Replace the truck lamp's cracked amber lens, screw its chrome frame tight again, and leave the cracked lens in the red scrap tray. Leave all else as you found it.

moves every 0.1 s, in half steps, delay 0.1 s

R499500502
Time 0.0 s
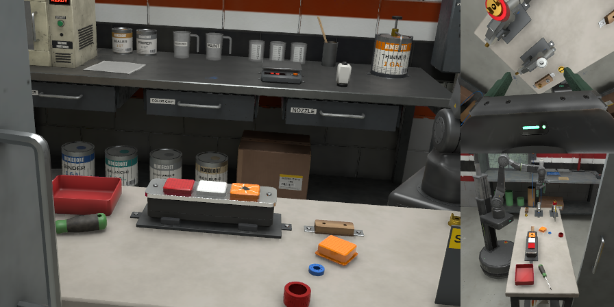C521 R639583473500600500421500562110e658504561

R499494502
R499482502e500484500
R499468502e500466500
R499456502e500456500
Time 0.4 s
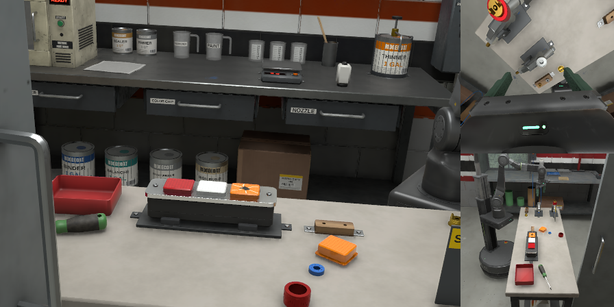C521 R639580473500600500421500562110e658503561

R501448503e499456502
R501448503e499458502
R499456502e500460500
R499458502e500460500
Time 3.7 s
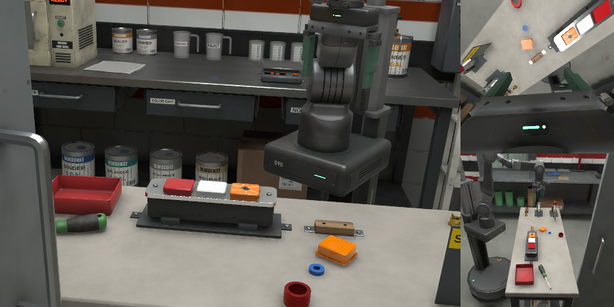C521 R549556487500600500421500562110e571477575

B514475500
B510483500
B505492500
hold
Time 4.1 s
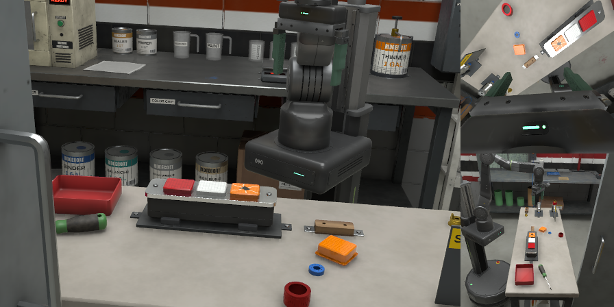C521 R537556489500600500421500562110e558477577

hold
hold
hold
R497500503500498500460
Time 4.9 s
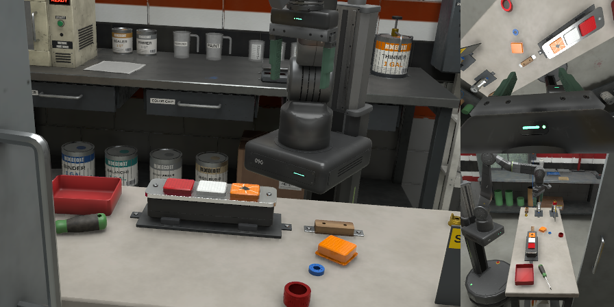C521 R534559489502600504414500551078e556478575

R419550510521436492500
R413552510523432495500
R409552508523430499500
R408552510525430502500
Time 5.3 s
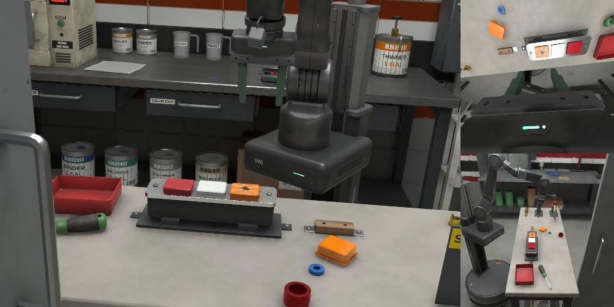C521 R516570491501598521400500505056e550483561

R408550510523430506500
R407550508522430509500
R405550507522430511500
R406550505520430515500
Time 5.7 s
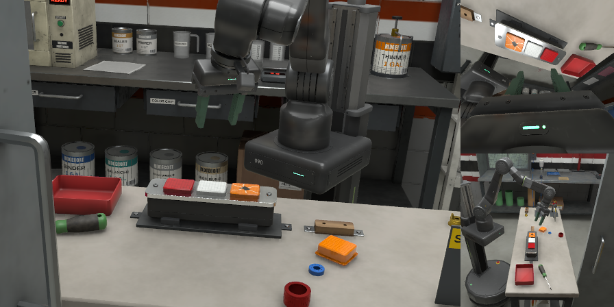C521 R495582492483592534411500454056e543490549

R405550503517430518500
R403548500515430519500
R402548498512430523500
R403548496511430525500
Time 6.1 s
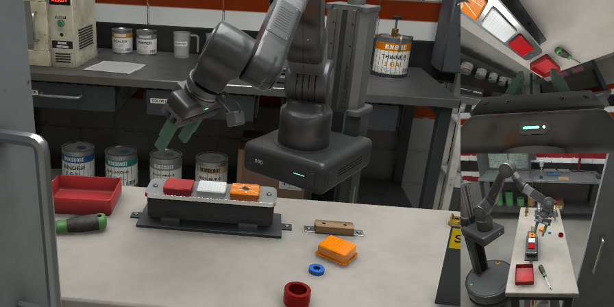C521 R474593492454584530446501416056e538494543

R406546493507428525500
R411546490503430524500
R423542492501438523500
R435536492498446520500
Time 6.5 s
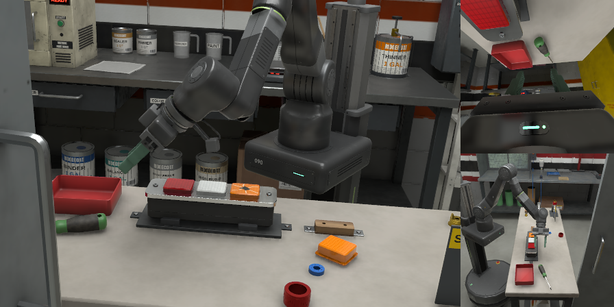C521 R453604491431572505494501400056e530497542

R450530492496454513500
R466522495497466510500
R482512496496480505500
hold
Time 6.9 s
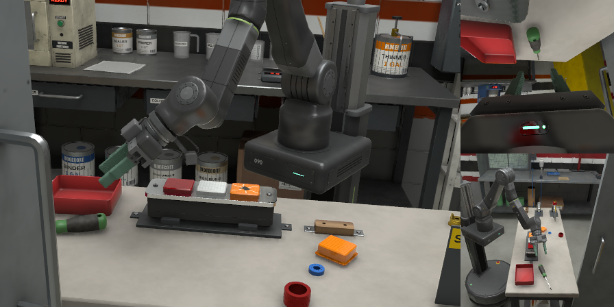C521 R443610489426565483523501403056e517500546

hold
hold
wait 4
R503498503
hold
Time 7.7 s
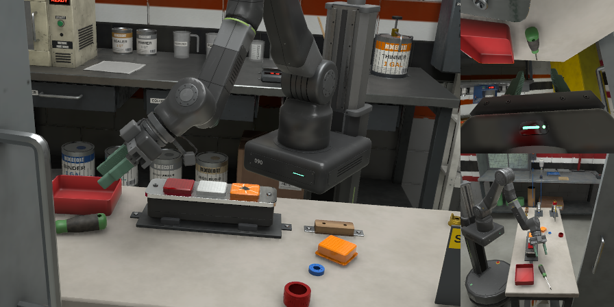C521 R443610489426564481525500403056e516500547

hold
R499500502
R494512500501498496500
R484526499503498490500
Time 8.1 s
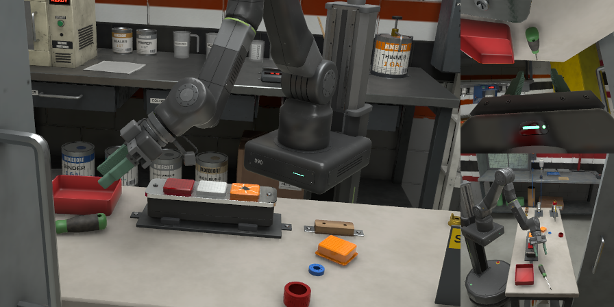C521 R443610489426565481525500403056e516500547

R472544497506500483500
R463556497505500478500
R463562497505500478500
R467558498507500479500
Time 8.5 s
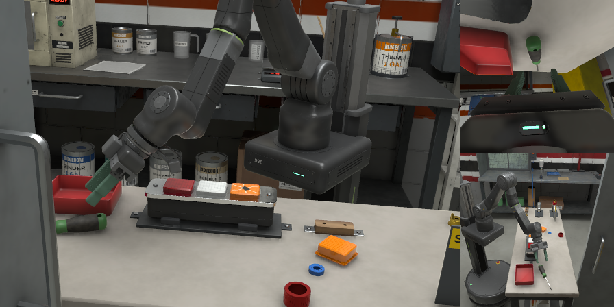C521 R436621488436575483526500403056e510506543

R477548499505500485500
R488536498501500492500
R494528500501500496500
R497526503
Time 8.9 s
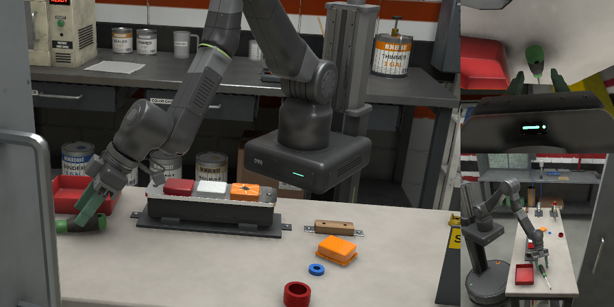C521 R431631487444581485526500403056e505514538

R499524502
R501520503
R502510501
hold
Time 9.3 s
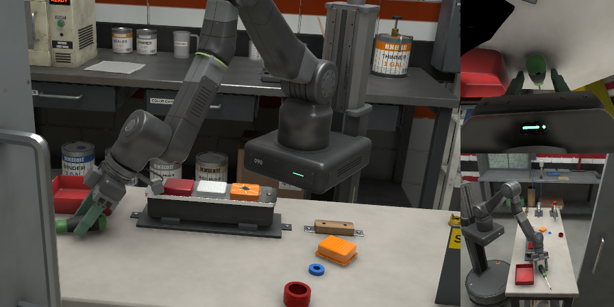C521 R431636488444582485526501403056e503517537

hold
R501498503500500500460
R501498503500500500460
R502498501498500499460
R502500501498500499460
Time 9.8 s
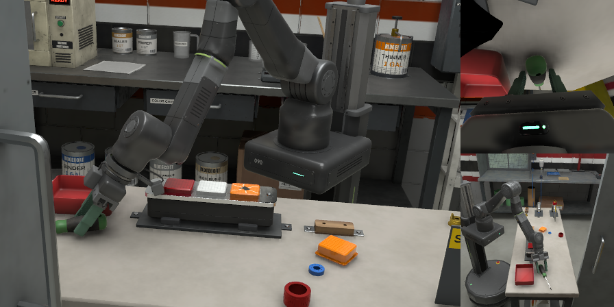C521 R431637488444582485526500403036e503518536

R501500503500500500490
R501500503500500500490
R502500501500500500490
hold
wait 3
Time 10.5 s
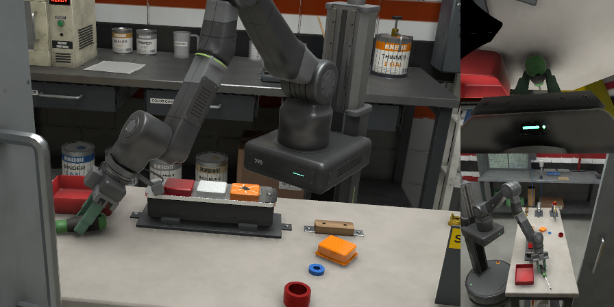C521 R431637488444582485526500403032e503518537

R501488498500510500500
R502480494500524500500
R506482489500546500500
R509492484500564500500
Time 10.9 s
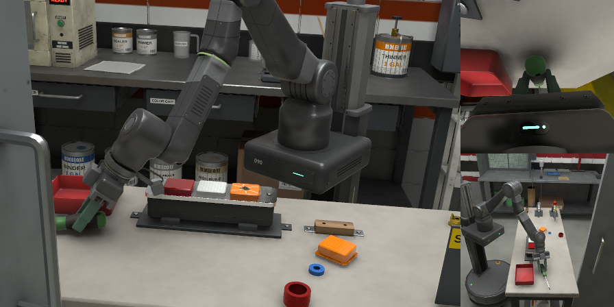C521 R431634487443582492513500401032e505517535

R512498483502570501500
R512500483502566501500
R510506489499546502500
R508514496499524502518
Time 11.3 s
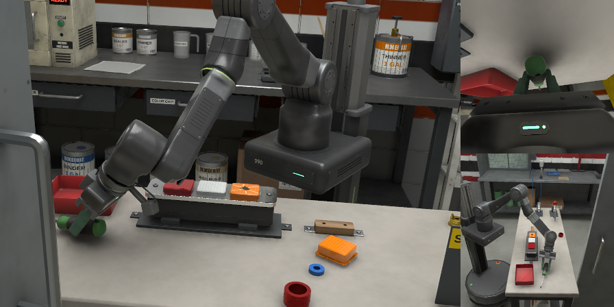C521 R433635482446582520465500406032e510526525

R504510501500510500500
hold
hold
hold
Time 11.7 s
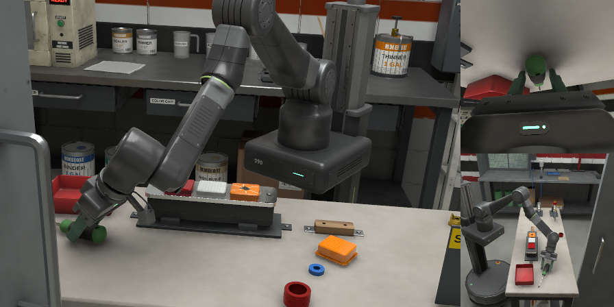C521 R433637482448582524458500409050e510530522

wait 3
R499500502506500514500
R497500503514500530500
R497498503520500542500
R497496503523500552500
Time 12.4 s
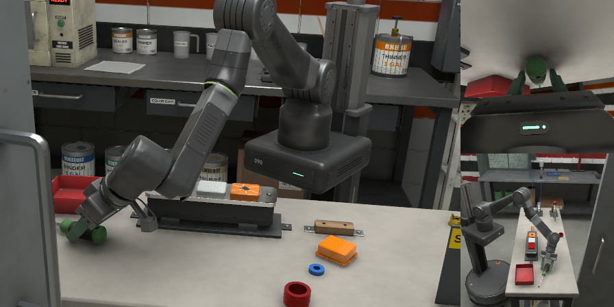C521 R433637483439575528459500409050e511532520

R500496500519498546500
R500496500512498533460
R499494502507500517460
R499498502503500505460
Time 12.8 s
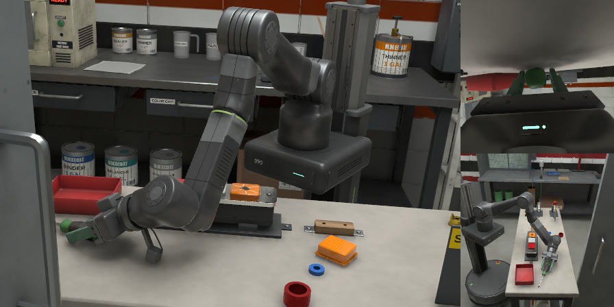C521 R433636482420547536459500409050e512542514

hold
R501500503500500500460
hold
hold
hold
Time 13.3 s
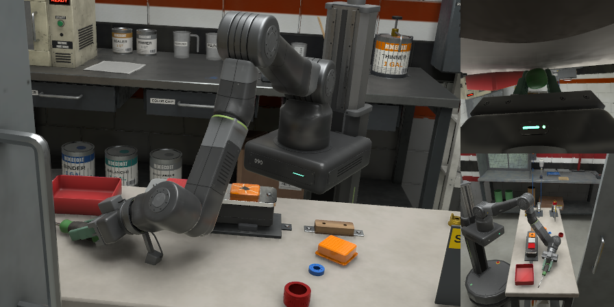C521 R432636482418545537459500409033e512543514

R499476504
R501452503
R502426501496504501500
R506414496490508505500
R509410486474518510500
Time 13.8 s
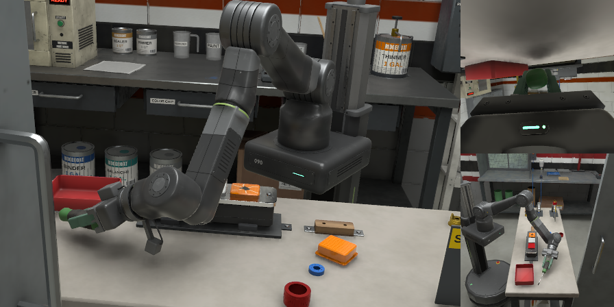C521 R433627482419545537458499409033e514536516

R513416479457528516500
R512432477448534517500
R512446477446536518500
R509456480446536518500
